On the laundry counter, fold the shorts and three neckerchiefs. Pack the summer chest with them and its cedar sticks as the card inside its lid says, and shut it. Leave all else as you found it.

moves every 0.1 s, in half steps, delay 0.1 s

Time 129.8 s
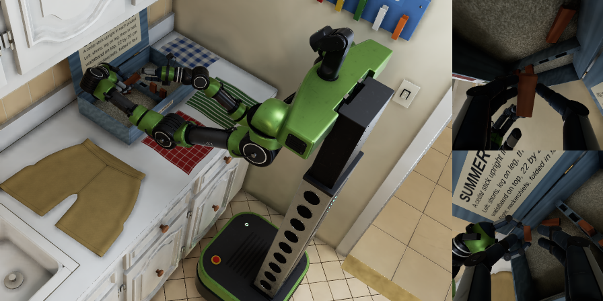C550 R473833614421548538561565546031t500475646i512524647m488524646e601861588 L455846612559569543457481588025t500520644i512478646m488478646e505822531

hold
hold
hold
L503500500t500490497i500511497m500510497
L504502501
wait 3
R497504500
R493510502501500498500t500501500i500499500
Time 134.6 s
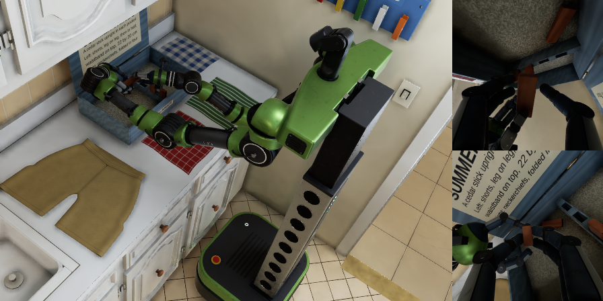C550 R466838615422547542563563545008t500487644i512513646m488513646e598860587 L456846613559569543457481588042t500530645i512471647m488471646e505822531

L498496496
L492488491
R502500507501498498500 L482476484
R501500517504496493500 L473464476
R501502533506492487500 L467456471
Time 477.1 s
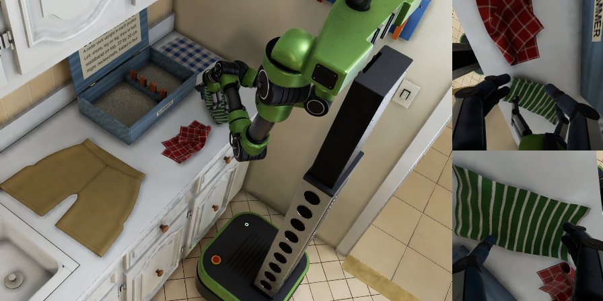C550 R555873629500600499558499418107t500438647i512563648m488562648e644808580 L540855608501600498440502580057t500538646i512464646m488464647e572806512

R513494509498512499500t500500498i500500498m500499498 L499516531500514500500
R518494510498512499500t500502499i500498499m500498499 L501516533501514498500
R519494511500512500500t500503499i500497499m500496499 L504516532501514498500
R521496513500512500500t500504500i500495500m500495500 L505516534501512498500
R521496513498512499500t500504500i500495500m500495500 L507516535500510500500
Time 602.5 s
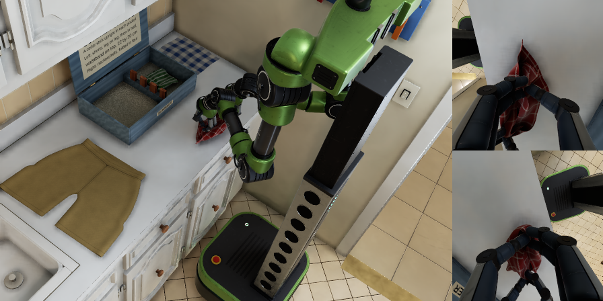C550 R564866602499600496565498424000t500495642i512506644m488506645e661807578 L539868584505600503420502560000t500505642i512492644m488493645e578808490

L502482473500486500500
L502484470498486499500
L502486470497488500500
L502488473499490502500
L503492479500492500500
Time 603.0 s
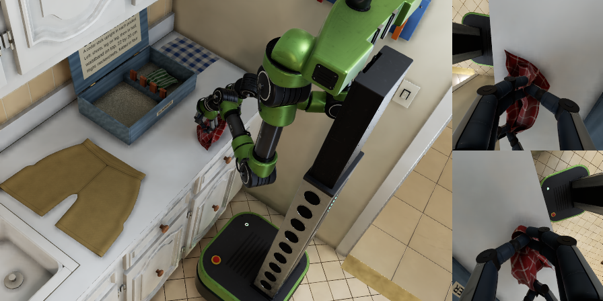C550 R564866602499600496565498424000t500495642i512506644m488506645e661807577 L540864578505600503415502552000t500505642i512492644m488493645e580808485

L501496487
hold
hold
hold
hold
hold
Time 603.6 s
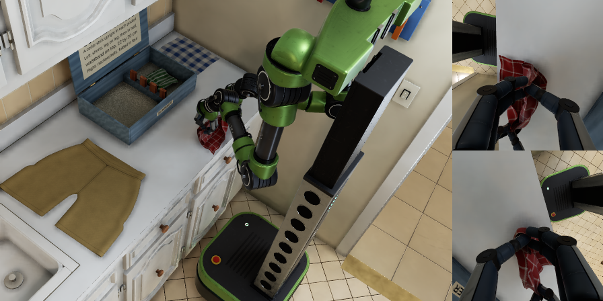C550 R564866602499600496565498424000t500495642i512506644m488506645e661807578 L540864576505600504414502551000t500505642i512492644m488493645e580808484

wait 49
R500500500500502500500
R499500502500504500500 L496500505499500502500
R498502506500508500500 L491500511500502503500
R495502509500512500500 L483498522499504504500
R494502513500516500500 L478498528500506506500
R492502515500518500500 L474498533500508506500
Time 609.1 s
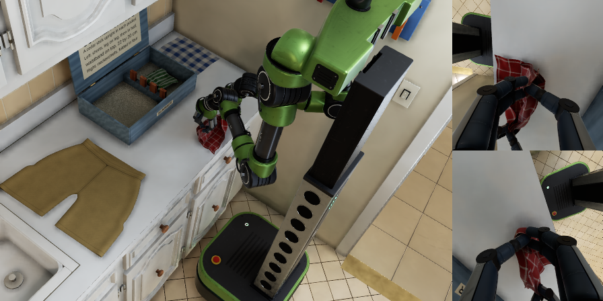C550 R563866603498600496559498420000t500495642i512506644m488506645e660807578 L537863580503600503415501552000t500505642i512492644m488493645e579808488

R492504515501520498500 L474500533500508506500
R492502512501520498500 L474500533499508507500
R492502512500520500500 L474500530499508507500
R494502513500520500500 L474500530499508507500
R495504514500520500500 L472502529
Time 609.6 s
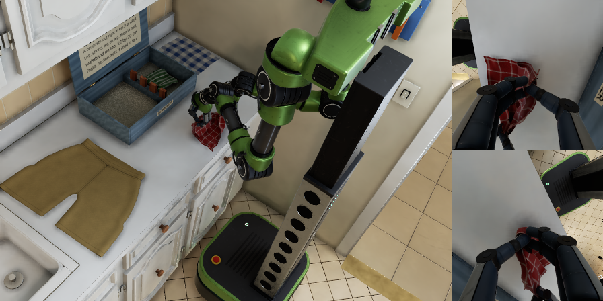C550 R562866606498600496547497412000t500495642i512506644m488506645e656808578 L531863587498600502418497558000t500505642i512492644m488493645e577808495

R497502513500520500500 L472504529500504503500
R497504513500520500500 L471506527m500514494
R497504513501520498500 L469510526
R498504511501520498500 L468514528
R498504511501520498500 L469518526t500486493i500512495
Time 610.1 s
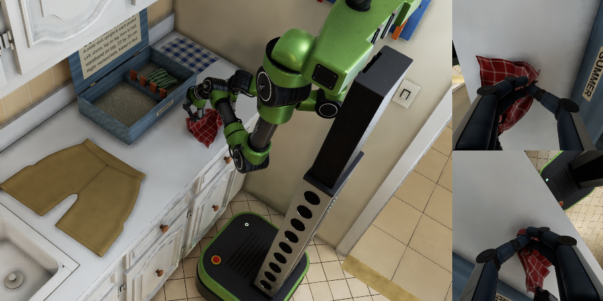C550 R560866609498600496533497406000t500495642i512506644m488506645e652808579 L524864593497600502419497559000t500505641i512492644m488492645e573808502

R499504513500520500500 L469520526
R502504513500520500500 L470524525m500515493
R504506511501520498500 L469524523
R505506512501520498500 L472526520t500486493i500513494
R507506514501520498500 L473526519m500517492
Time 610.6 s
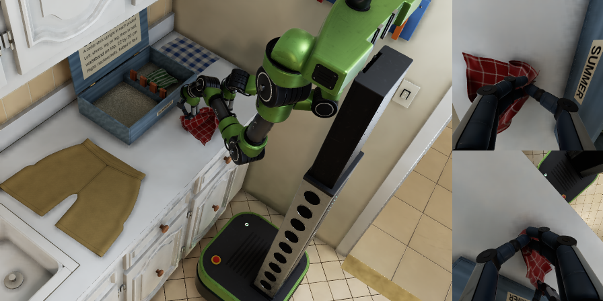C550 R558867612496600497519498402000t500495642i512506644m488506645e649808579 L519869599498600502419497559000t500504641i512492645m488489646e570806509

R509506514500520497500 L474530517
R512508513501520496500 L474532514i500514494
R514508512501518496500m500487494 L477530511m500520491
R515506508501516496500 L479526506
R517504505
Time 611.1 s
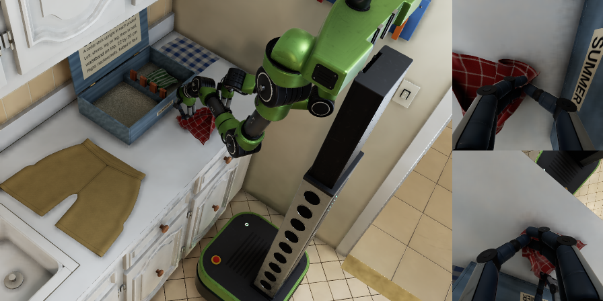C550 R557867614495600497506498400000t500495642i512506644m488506645e646808580 L516875604498600503419497559000t500502641i512491645m488486647e567805515

R519504503
L487506491
hold
hold
hold
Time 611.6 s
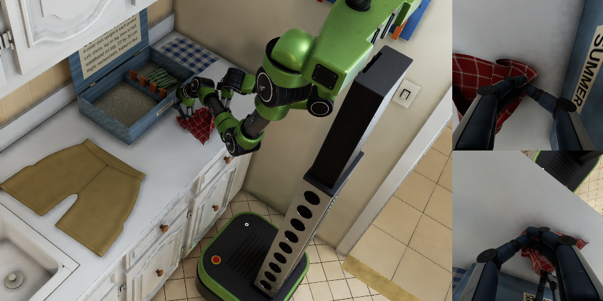C550 R557867614495600497505497400000t500496642i512506644m488506645e645808580 L516876604498600503419497559000t500501641i512491645m488485647e567805515

R519502503
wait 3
L497504495
L505504497
L514504499
L516504500t500489494m500522491
L511504499t500495497i500510495m500516493
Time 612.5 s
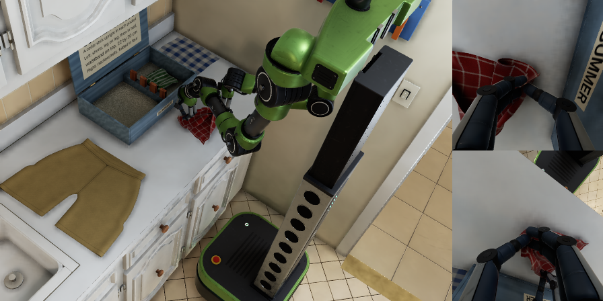C550 R558868615496600497504498400000t500495642i512506644m488506645e646808580 L518876605498600503419497559000t500502641i512491645m488488647e567805515

Rt500514492 Lt500506502i500501499m500505498
Lt500513505i500495501m500498500
Lt500514505i500494501m500497500
Lt500513504i500494502m500497500
Lt500505501i500497501
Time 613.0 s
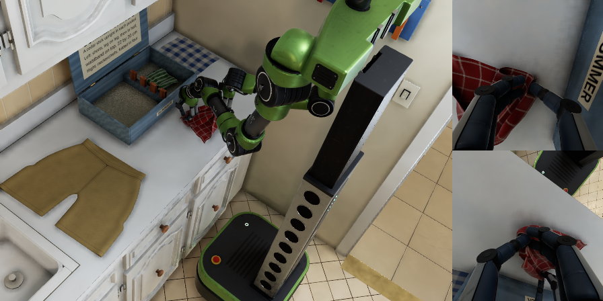C550 R560868615497600498504498400000t500495642i512506644m488506645e646808580 L519876605497600502419496559013t500516646i512486646m488486647e568805515

Lt500501500i500499500m500499500
Lt500502500i500496500m500496500
Lt500503500
hold
hold
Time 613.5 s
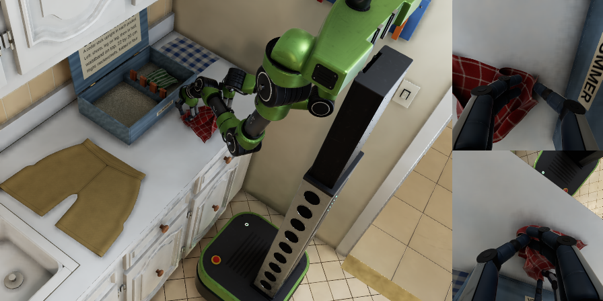C550 R560868615497600498504498400000t500495642i512506644m488506645e646808580 L519876605497600502419496559022t500520646i512481647m488481647e568805515

Lt500503500i500497500m500497500
L501498498t500504500i500496500m500496500
L501494498t500502500i500497500m500497500
L501486498t500505500i500494500m500494500
L501476498
L504464495
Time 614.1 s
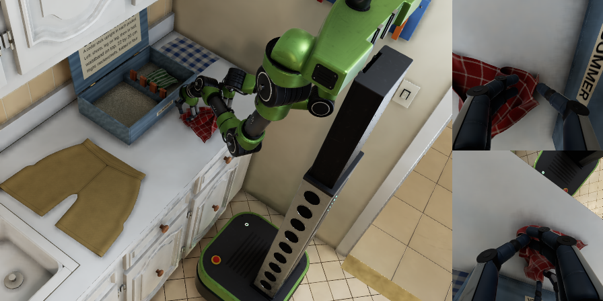C550 R560868615497600498504498400000t500495642i512506644m488506645e646808580 L519874605497600502419496559033t500526646i512475647m488475647e568805515

L505458491
L510458482500502500500
L517464472498502499500
L528478456497504497500
L539492444495506496500
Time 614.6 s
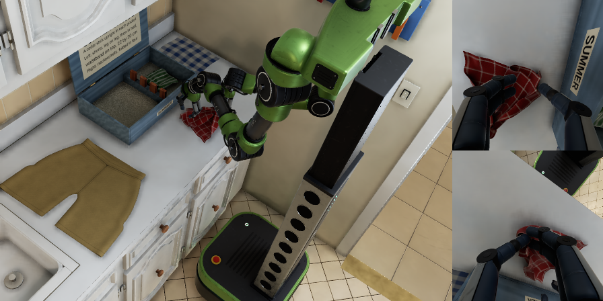C550 R560868615497600498504498400000t500495642i512506644m488506645e646808580 L521865601498600502420497560036t500527646i512474647m488474647e570806509

L549502432495506496500
L555506428497506495500
L555508431497506495500
L551514441497506495500
L543530458
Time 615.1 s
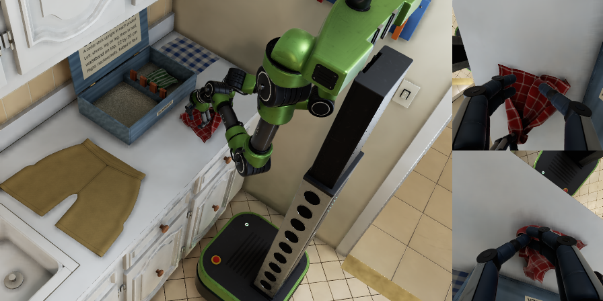C550 R560868615497600498504498400000t500495642i512506644m488506645e646808580 L533866586501600499423501564036t500527646i512474647m488474647e577808495

L534546471498502499500
L524552481498502499500
L516550488
L508534494
hold
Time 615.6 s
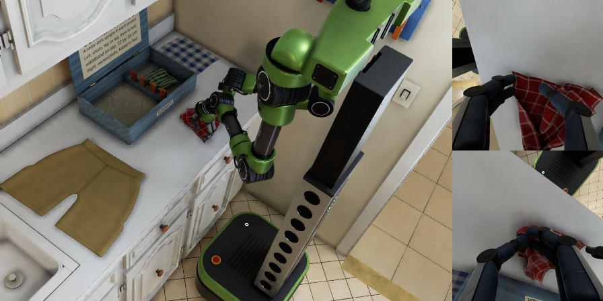C550 R560868615497600498504498400000t500495642i512506644m488506645e646808580 L538876582502600498424503565036t500527646i512474647m488474647e578808491

hold
hold
hold
hold
hold
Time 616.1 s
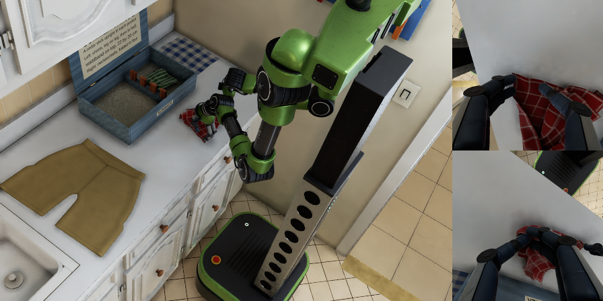C550 R560868615497600498504498400000t500495642i512506644m488506645e646808580 L538876582502600498424503565036t500527646i512474647m488474647e578808491

hold
hold
hold
hold
hold
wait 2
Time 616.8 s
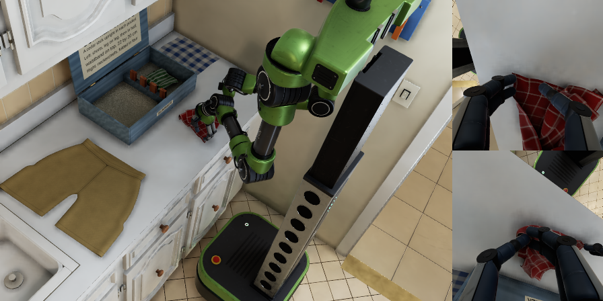C550 R560868615497600498504498400000t500495642i512506644m488506645e646808580 L538876582502600499424503565036t500527646i512474647m488474647e578808491

hold
hold
hold
hold
hold
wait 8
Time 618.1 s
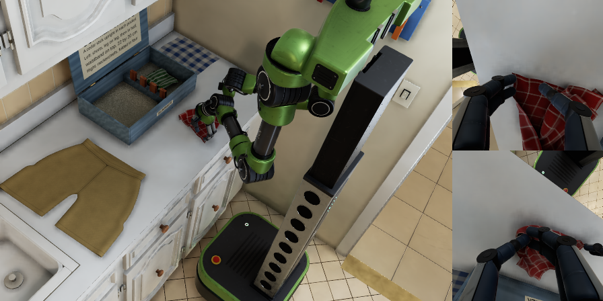C550 R560868615497600498504498400000t500495642i512506644m488506645e646808580 L538876582502600499424503565036t500527646i512474647m488474647e578808491

hold
hold
hold
hold
hold
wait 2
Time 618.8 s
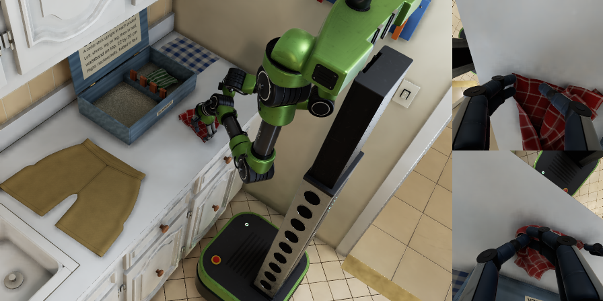C550 R560868615497600498504498400000t500495642i512506645m488506645e646808580 L538876582502600499424503565036t500527646i512474647m488474647e578808491

hold
hold
hold
hold
hold
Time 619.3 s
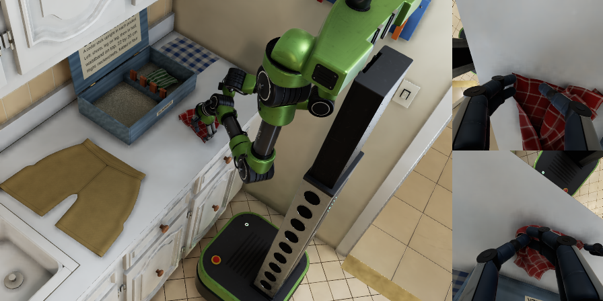C550 R560868615497600498504498400000t500495642i512506645m488506645e646808580 L538876582502600499424503565036t500527646i512474647m488474647e578808491

hold
hold
hold
hold
hold
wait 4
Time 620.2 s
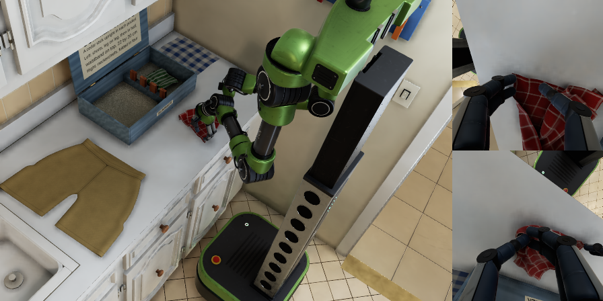C550 R560868615497600498504498400000t500496642i512506645m488506645e646808580 L538876582502600499424503565036t500527646i512474647m488474647e578808491

hold
hold
hold
hold
hold
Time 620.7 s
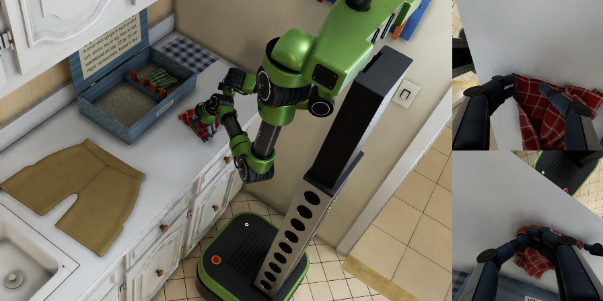C550 R560868615497600498504498400000t500496642i512506645m488506645e646808580 L538876582502600499424503565036t500527646i512474647m488474647e578808491

hold
hold
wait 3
L503502505500502500500
L506506511500506500500
L508512515500510500500
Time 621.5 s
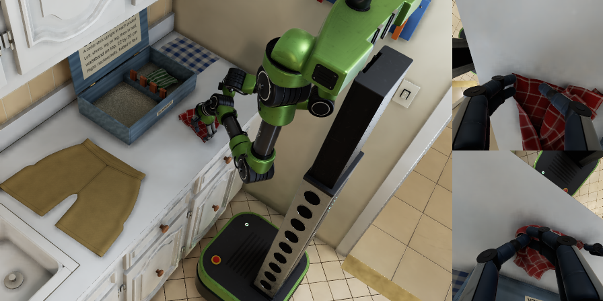C550 R560868615497600498504498400000t500496642i512506645m488506645e646808580 L538876582502600498424503565036t500527646i512474647m488474647e578808491

L508518512500512500500
L506522508
L505522504
L502516501
hold
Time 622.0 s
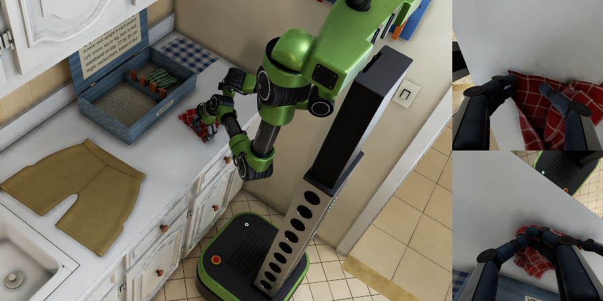C550 R560868615497600498504498400000t500496642i512506645m488506645e646808580 L539880585502600498428503570036t500527646i512474647m488474647e577808493

Lt500501500
hold
Lt500501500
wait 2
L503506497t500502500
L503508497
Lt500499500i500502500m500502500
L501508498t500497500i500504499m500503499
Lt500494499i500506499m500506499
Lt500492498i500506498m500506498
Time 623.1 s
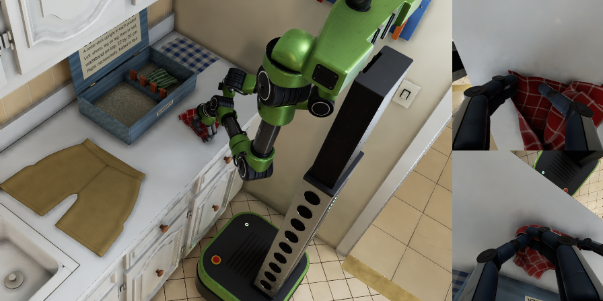C550 R560868615497600498504498400000t500496642i512506645m488506645e646808580 L539880585502600499428502570033t500526645i512476647m488475647e577808493

L503508497i500505499m500505499
L503508497t500497500
Lt500500501i500501500m500501500
Lm500500501
L503508497t500502502i500499501m500499501
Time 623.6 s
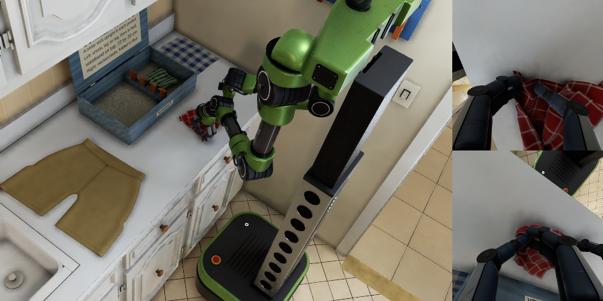C550 R560867615497600498504498400000t500496642i512506645m488506645e646808580 L539881585502600499428502570021t500519643i512481645m488481645e577808493

hold
hold
Lt500503501
Lt500502501
Lt500503502
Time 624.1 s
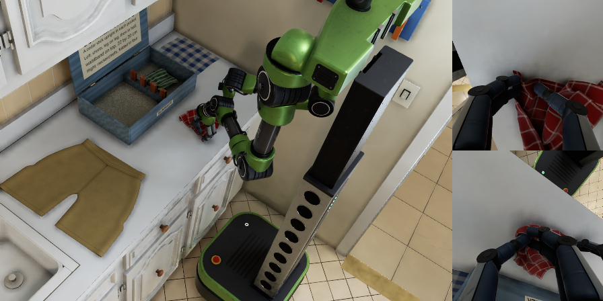C550 R560868615497600498504498400000t500496642i512506645m488506645e646808580 L539880585501600499428502570021t500518645i512481647m488481647e577808493

Lt500501502i500501501m500501501
L503508497t500501501i500501500m500501500
Lt500497499i500504499m500504499
Lt500494498i500506498m500506498
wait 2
Lt500498500i500502500m500502500
Lt500498500i500502500m500502500
L501508498
Lt500498500i500502500m500502500
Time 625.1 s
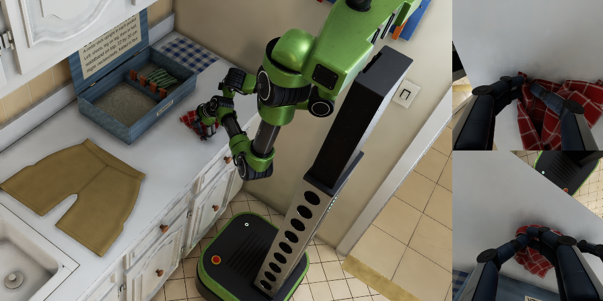C550 R560867615497600498504498400000t500496642i512506645m488506645e646808580 L539881585502600499428502570008t500512643i512487645m488487645e577808493

Li500502500
hold
L501510496t500498500i500503500m500501500
hold
Lm500502500
L503508497t500498500
Li500501500
Lt500499500i500501500m500501500
Lt500499500i500501500m500501500
L503510497
Lt500499500i500501500m500501500
L501508496
Lm500501500
Li500501500
hold
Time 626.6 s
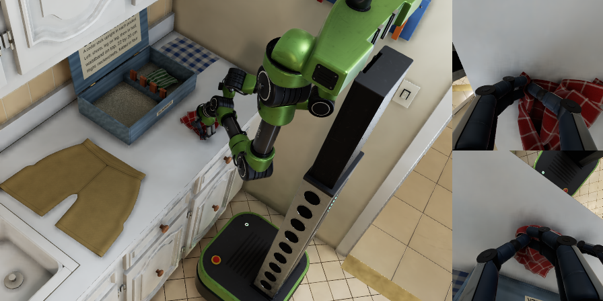C550 R560867615497600498504498400000t500496642i512506645m488506645e646808580 L539881585502600499428502570000t500508642i512491644m488491644e577808493

hold
Lt500497499i500503499m500503499
L501506498t500490496i500508497m500508497
L501504498t500485492i500512495m500513495
L501500498i500512495
L501492498t500486492
L501486498t500486493m500512495
L501476498
L500470497
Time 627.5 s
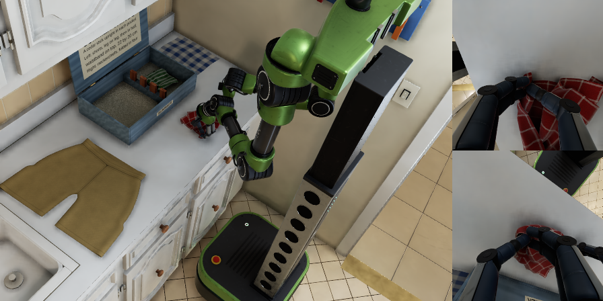C550 R560868615497600498504498400000t500496642i512506645m488506645e646808580 L539879585502600498428503570000t500505641i512495643m488492644e577808492

L500464497t500487494i500510496m500513494
L500462497
L500462497
L498464499i500511495
L500470500t500487493m500514494
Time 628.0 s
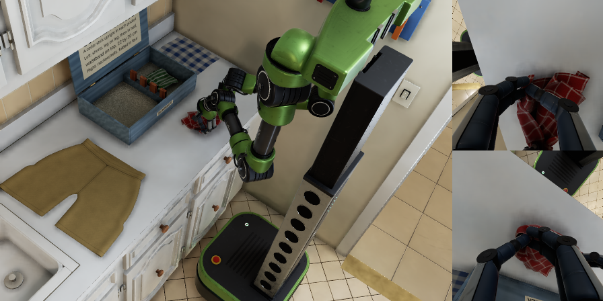C550 R560868615497600498504498400000t500496642i512506645m488506645e646808580 L539870584502600498428503570000t500504641i512495644m488492645e578808491

L500476500
hold
hold
L501500498
hold
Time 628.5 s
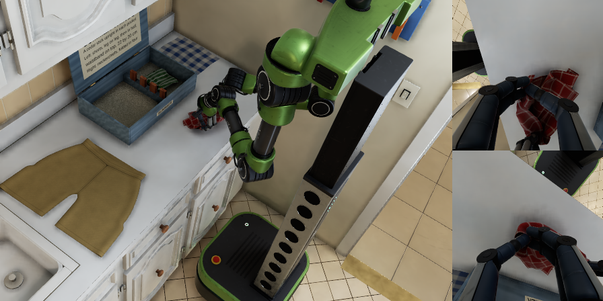C550 R560868615497600498504498400000t500496642i512506645m488506645e646808580 L539867584502600498428503569000t500504641i512495644m488492645e578808491

hold
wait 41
R500492500 L497492500500500503500
R496482502 L494482500
R490468505503500500500 L492468503503498503500
R488458505504500498500 L489458504503494503500
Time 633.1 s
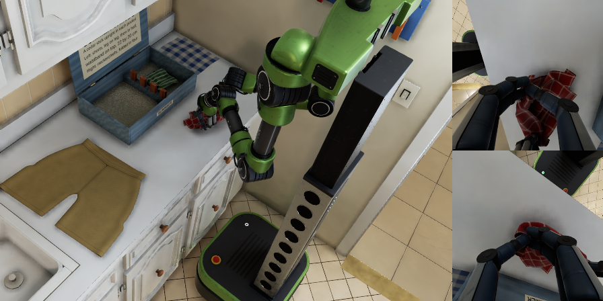C550 R559866615497600498504498400000t500496642i512506645m488506645e645808580 L538865584501600498428502569000t500504641i512495644m488492645e578808491

R486452507504500498500 L485454505503494503500
R483452507504500498500 L483452507503494505500
R482452508504500498500 L483452507503494505500
R482452511504500498500 L482452508503494505500
R482452511504500498500 L481452510503494503500
